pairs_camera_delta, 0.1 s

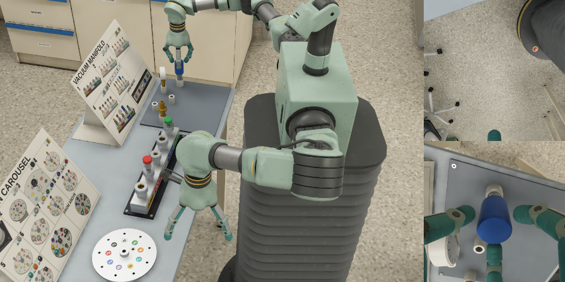R -129 -312 2124, -1 73 68, 89 32 -34, 44, tips 0 -30 146, 26 15 146, -26 15 147. L -32 194 1300, -1 73 68, 0 -68 73, 142, tips 0 82 147, 71 -41 147, -71 -41 147. Base. Camera 2190, 1 -73 -68

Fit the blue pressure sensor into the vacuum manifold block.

R: position x=+0 y=+8 z=+7 rotation rx=+0.0 ry=+0.0 rz=+0.1 grip=-8 thumb thumb_x=+0 thumb_y=+3 thumb_z=+0 index index_x=-4 index_y=-2 index_z=+0 middle middle_x=+3 middle_y=-2 middle_z=+0 | L: position x=+0 y=+0 z=+0 | base forward=+0 left=+0 turn_left=+0.0
